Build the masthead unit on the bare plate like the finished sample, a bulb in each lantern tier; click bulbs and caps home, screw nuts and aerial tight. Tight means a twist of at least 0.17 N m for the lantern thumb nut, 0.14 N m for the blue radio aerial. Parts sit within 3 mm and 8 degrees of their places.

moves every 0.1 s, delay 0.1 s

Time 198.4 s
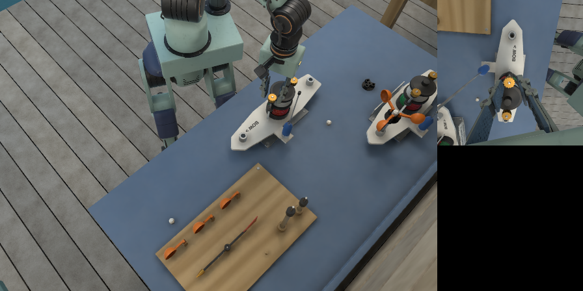C562 R539704400502600501407501537033e481584444

R500500499500446500500e494501492
R500500500501446500500
R499500500501446500500
R500500500500446499500e491502489
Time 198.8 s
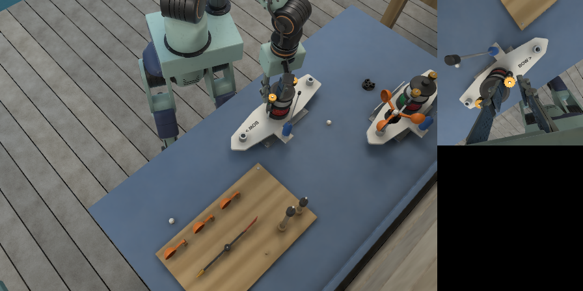C562 R539704400501600502414502449033e478585440

R500501500500446499500
R500501499500446500500
R500500500500446500500e481509473
R500500500500447500500
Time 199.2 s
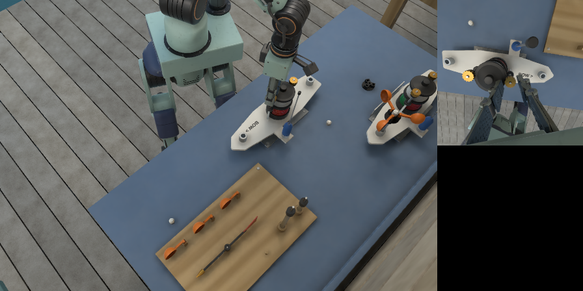C562 R539704400501600501481502402033e471587431

R500500499500448499500
R501500500500448500500
R500500500500446500500
R500500500500447500500
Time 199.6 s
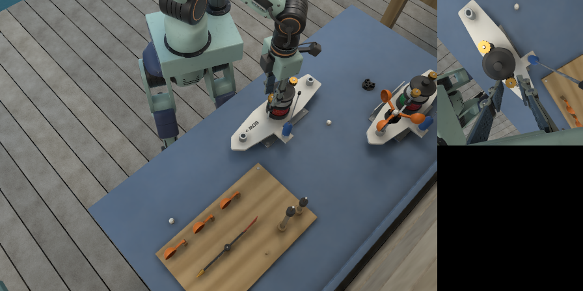C562 R539704400501600501549500413034e464592420

R500500499500447500500
R501500500500446500500
R501500500500450500479
R500500500500469500500
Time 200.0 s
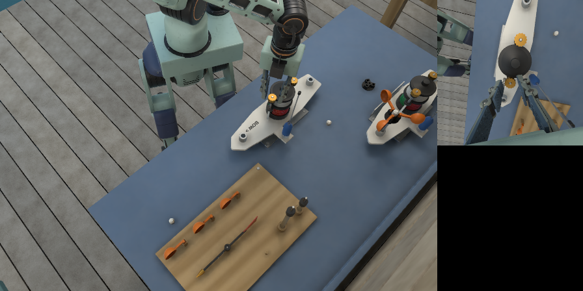C562 R539704400501600501599499484033e456604403

R500501500500493500500
R500501500500522500500e503491509
R500501501500543500500
R500501501500553500500
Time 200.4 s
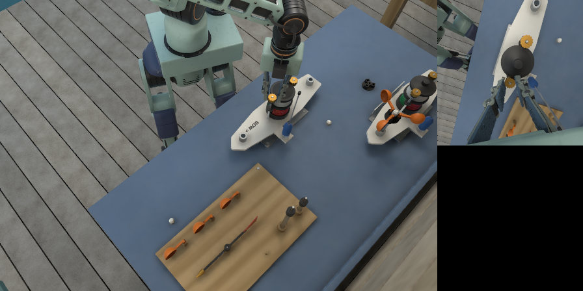C562 R539704400502600502596499471024e456604403

R500501501500555500500
R499501501500554501500
R499501501500553501500
R499501501500554501500
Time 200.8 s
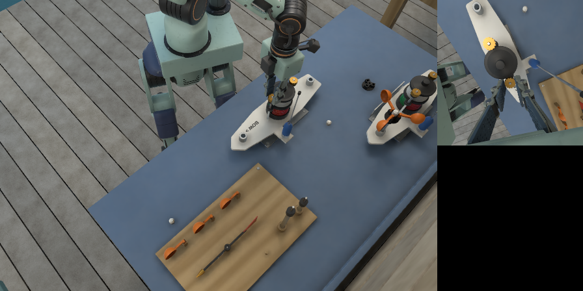C562 R539704400502600501534501406023e465591421

R499501502501554501500
R499501502501554501500
R499501502500553501500
R499501502500554501500
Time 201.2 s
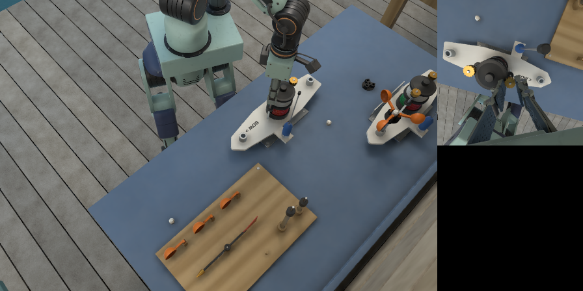C562 R540704400502600501455502411023e474586435

R499501502500553501500
R499501502500554501500
R499500502500553501500
R499500502501553501500
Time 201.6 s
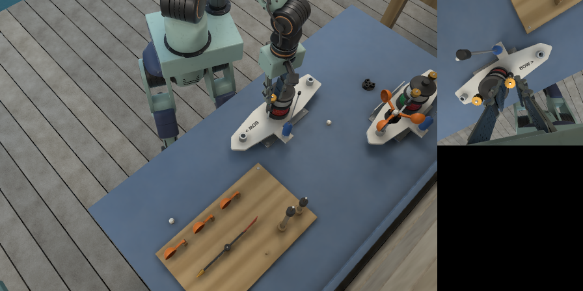C562 R540704400502600501407502463023e479584441

R499500502501553501500
R499500502501554501500
R499500502500554501500
R499500502501553501500
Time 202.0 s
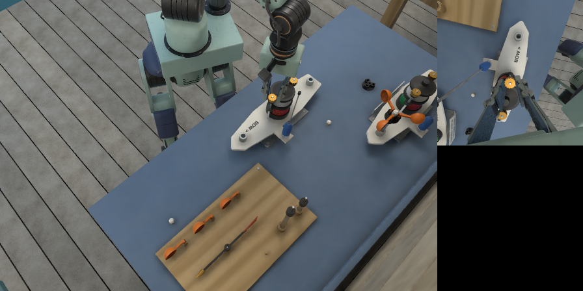C562 R539704400502600501414502551023e481584445

R500500502501554501500
R500500502501554501500
R500500502501549501500
R500499502501531501500
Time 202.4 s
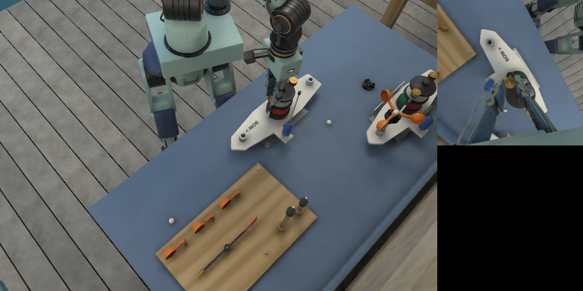C562 R539704400502600501476500597023e482584446

R500499502501511501500
hold
hold
R499499502501476500510
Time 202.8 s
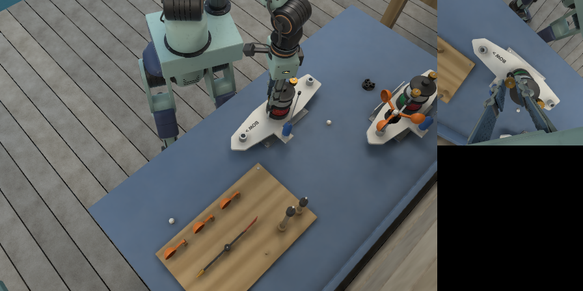C562 R539704400501600501486500599023e482584445

R499500502501453500500
R500500502501446500500e496501494
R500500500501445500500
R500500499501446500500
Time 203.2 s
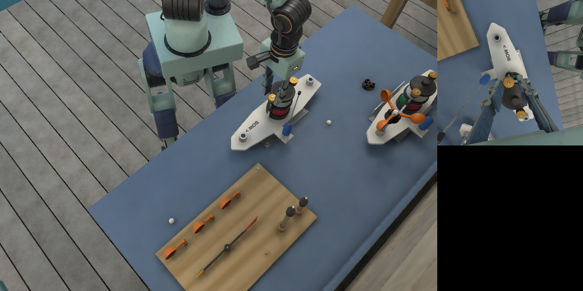C562 R539704400501600502422500562033e481584444

R500500500500447499500
R500500500500446499500
R500500500500446500500e495501492
R500501500500446500500
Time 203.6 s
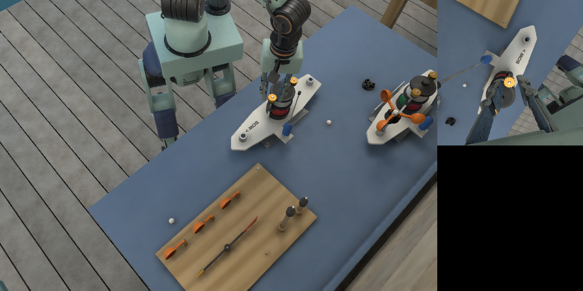C562 R539704400502600502400502496033e480584444

R499501500500446500500
R500500501500446500500e491502488
R500500500501447500500
R500500499501447499500
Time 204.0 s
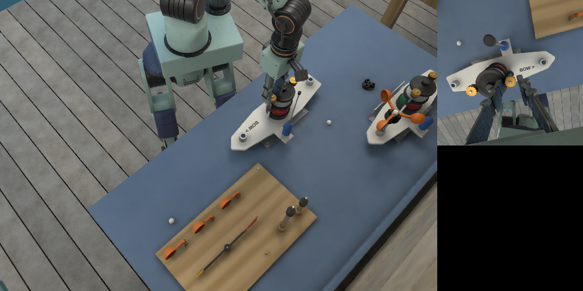C562 R539704400501600502443502418033e476585437

R500500500500447499500e482507476
R500500500500446500500
R500500499500446500500
R501500499500447499500
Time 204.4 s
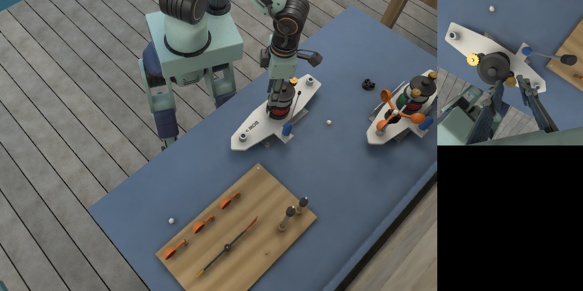C562 R539704400501600502520501402033e467589425

R500500500500446499500
R500500500500447500500
R500500500500447500500
R501500500500447500500
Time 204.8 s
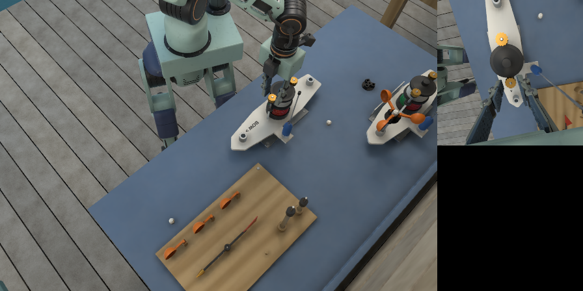C562 R539704400502600502586500448033e459598410

R500500500500450500479
R500501500500469500500e493518480
R500501500500494500500
R500501500500522500500
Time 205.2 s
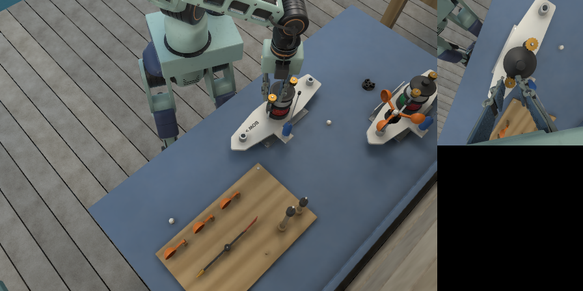C562 R539704400501600502600499492024e456605402

R500501500500544500500
R500501501500553501500
R499501501500554501500
R499501501500553501500
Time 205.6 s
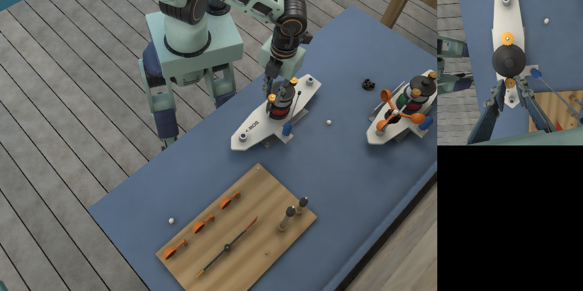C562 R539704400502600502569500428023e461595415

R499501501500554501500
R499501501500554501500
R499501502500554501500
R499501502500554502500e521489528
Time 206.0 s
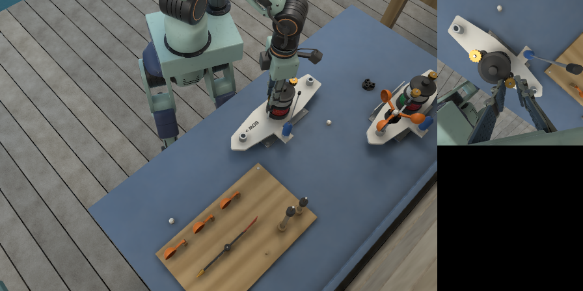C562 R540704400502600502504501400023e468589426

R499501502500554502500
R499500502500553501500
R499500502500553500500
R499500502500554501500
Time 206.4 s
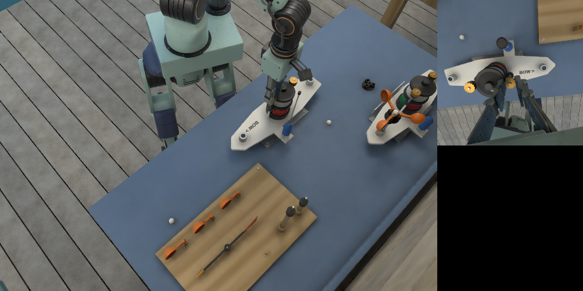C562 R540704400502600501423502436023e478585440

R499500502501554501500
R499500502501553501500
R499500502500554501500
R499500502500553501500
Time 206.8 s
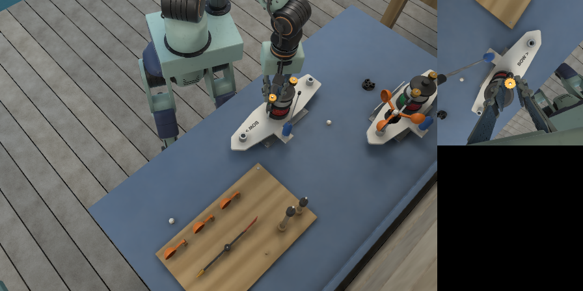C562 R539704400502600501401502512023e480584443

R499500502500554501500
R499499502501554501500
R500499502501554501500
R500499502501554501500
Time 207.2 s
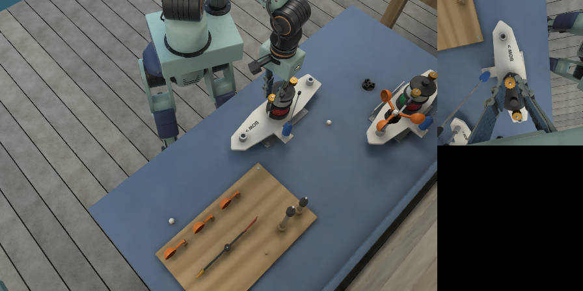C562 R539705400502600501433500575023e481584445

R500499502500550501500
R500499502500531501500
hold
R499499502501501500500
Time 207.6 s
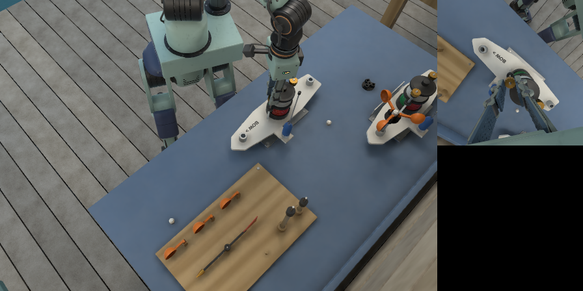C562 R539705400501600501486499599023e482584445

hold
hold
R500499502500477500510
R500499502500454500500
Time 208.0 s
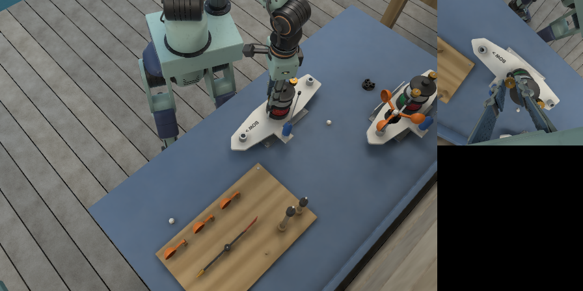C562 R539705400502600501482499598023e482584445

R500500502501446500500e496501494
R500501500501445500500
R499500499500445500500
R500500501500445500500
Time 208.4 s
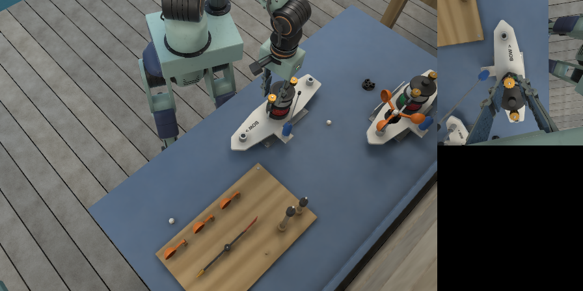C562 R539704400501600502411501546033e481584444

R500500501500447500500e496500494
R500500499500447499500
R499500500500445499500
R500501501500445500500e494502491
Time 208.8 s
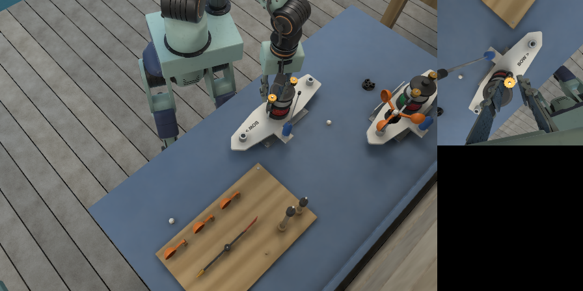C562 R539704400502600501406502466033e479584443

R500501500500447500500
R500500499501446500500
R500500500500447500500e487504480
R500500500500446500500
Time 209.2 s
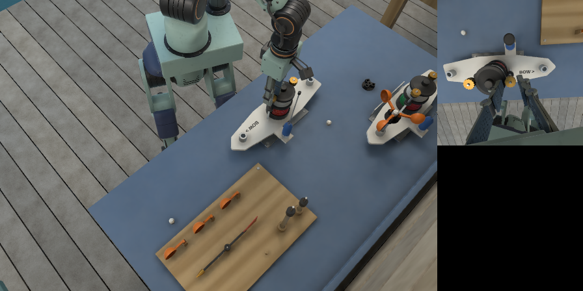C562 R539704400501600502460502408033e475586436

R500500500500446500500
R500500499500447499500
R500500500500447499500e477516465
R500500500500446500500
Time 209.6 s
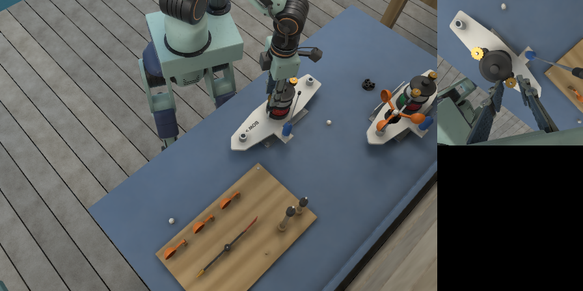C562 R539704401502600501540501408033e466591423

R501500499500447500500
R501500499500446500500
R500500500500446500500
R500500500500450500479
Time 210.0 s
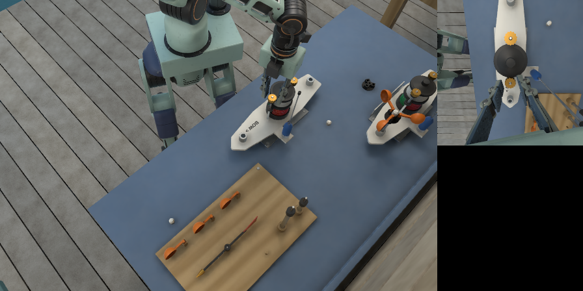C562 R539704400501600502594499466033e458600407

R500501500500469500500
R500501500500492500500
R500501501500521500500
R500501501500544500500
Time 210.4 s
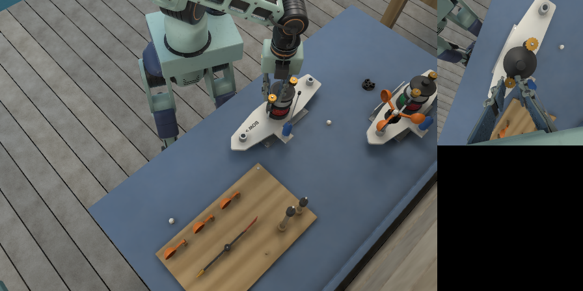C562 R539704400502600502598499481024e457602405

R500501501500554500500
R499501501500554501500
R499501501500553501500
R499501501500554501500
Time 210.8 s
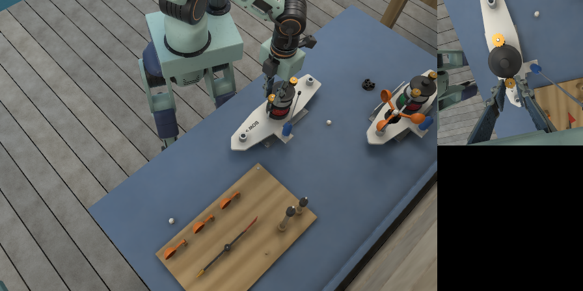C562 R539704400502600501554500416023e464592420

R499501502500555501500
R499501502501555501500
R499501502501553501500
R499501502500553501500e517494522
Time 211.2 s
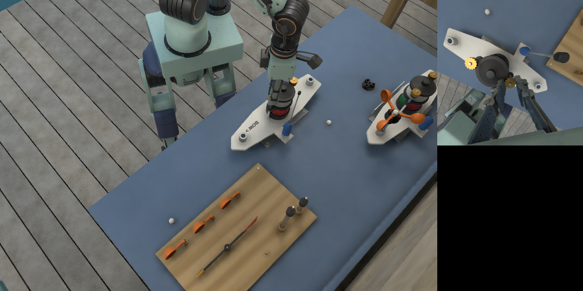C562 R540704400502600501475502403023e474586434

R499501502500555501500
R499500502501553501500
R499500502501554501500
R499500502500554501500
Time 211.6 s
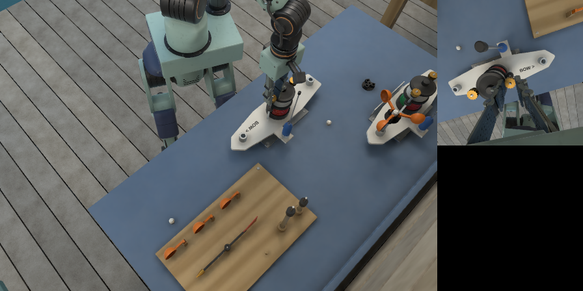C562 R540705400502600501412502452023e479585441

R499500502500554501500
R499500502500554501500
R499500502501555501500
R499500502501556501500
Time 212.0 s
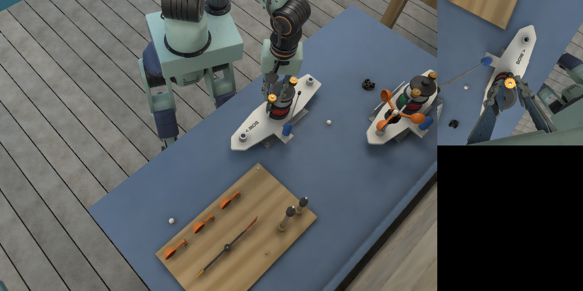C562 R539705400502600501402502521024e481584443

R499500501500555501500
R499500501500554501500
R498499501500556501500
R498499501501553501500
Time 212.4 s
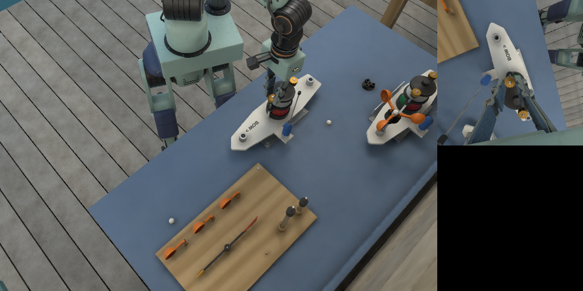C562 R540705400502600501457500590024e482584445

R498500502501534500500
R499500502
hold
hold
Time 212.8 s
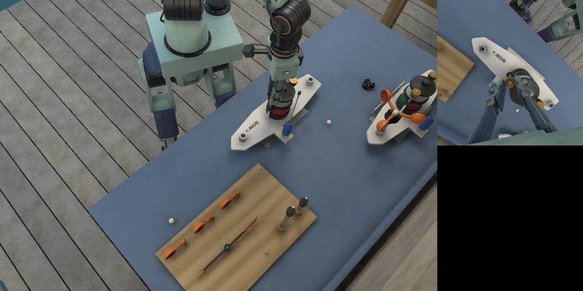C562 R540705400502600501485499599023e482584445

R499500502500510501500
R499500502500519501500
R499500502501514501500
R499500502501506500500
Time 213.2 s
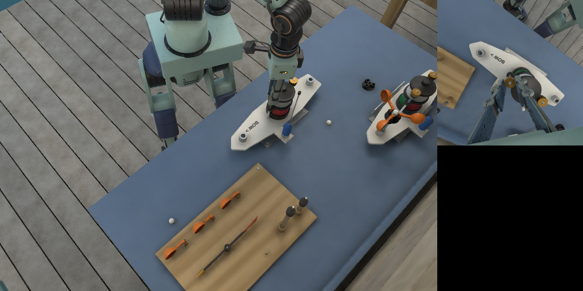C562 R539705400501600501502499600024e482584445

hold
hold
R499500502501500501510
hold
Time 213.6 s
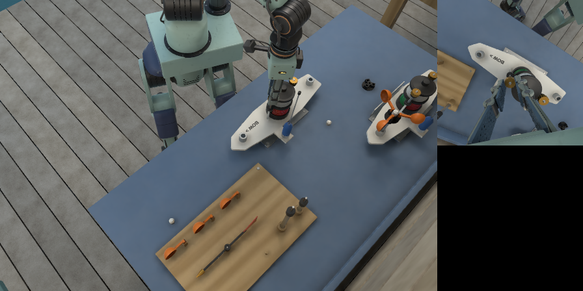C562 R539705400502600501503499600023e482584446

R499499502
hold
hold
hold
R500492500
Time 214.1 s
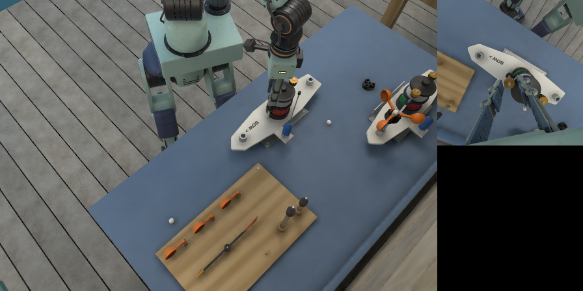C562 R539704400501600502503498600034e482584445

R500484500500498500500
R500483501500487500500
R500485501500474500500
R501484501500465500500
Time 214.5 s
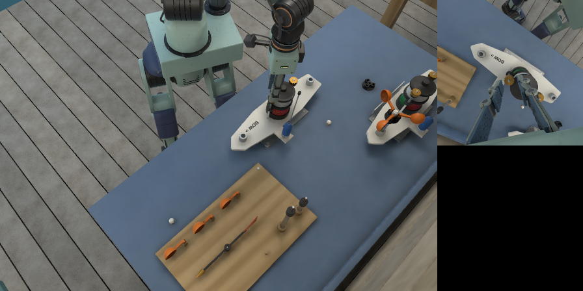C562 R539698401501600502489498599034e482583452

R503483502500460500500
R504482503500458500500
R504483504500458500500
R506484505500458500500
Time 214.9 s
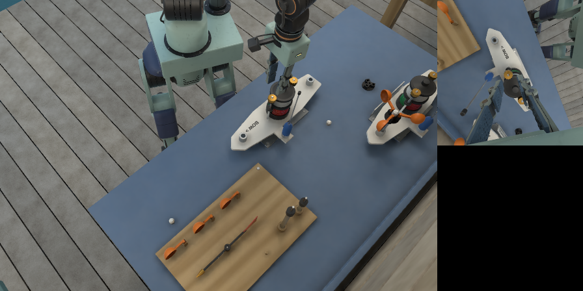C562 R541690401501600501434500575034e482583457

R507485507500458500503
R509486508500457500500
R510488510500458500500
R512490510500458500500e496500498
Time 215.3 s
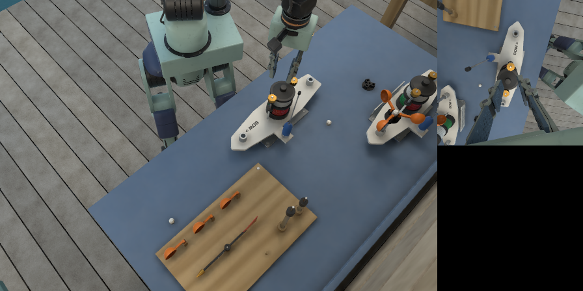C562 R543685404501600500404501529034e482583460

R513492511500458500500
R513496512500459500500
R513498511500459500500
R513503511500458500500
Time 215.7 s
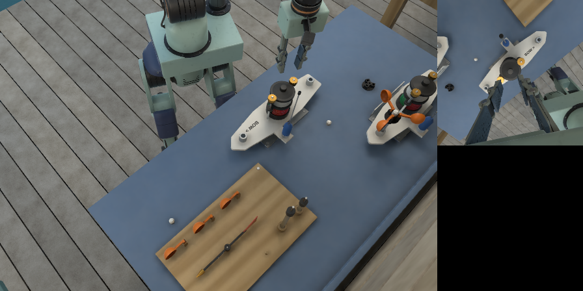C562 R550681410501600500409501459037e481583459

R512508510500457500500
R509512509500459500500
R507515507500459500500
R505517504500458500500
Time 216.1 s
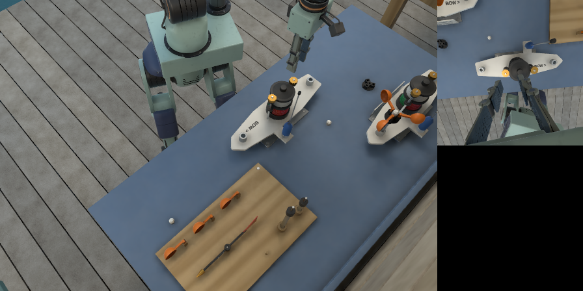C562 R554684414501600500445501416037e482583456

R504517503500458500500
R502517502500459500500
R502518502500459500500
R502516501500463500500
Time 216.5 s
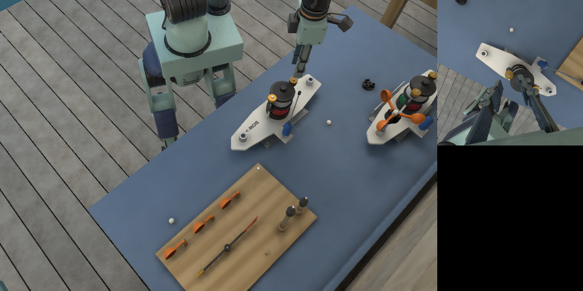C562 R556693415501600500514500401037e485584451

R501514501500468500500
R500510500500476500500
R500507500500484500500
R500504500500492500500
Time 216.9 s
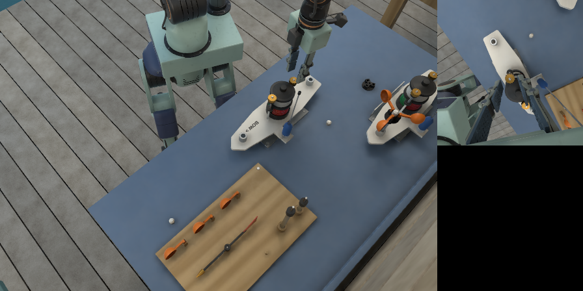C562 R556698416501600501551500414037e486584448

hold
hold
R500505501500500500500
R500511501
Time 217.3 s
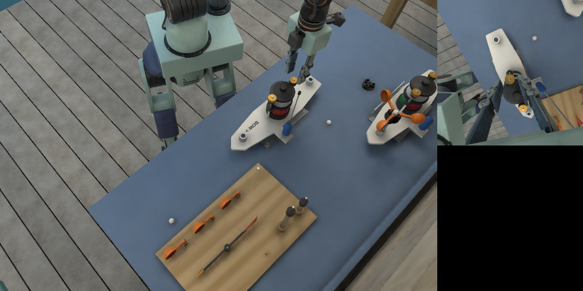C562 R556699416501600501558500418037e487584447

R500512501
R500509500
R500506500
R500503500500500500476
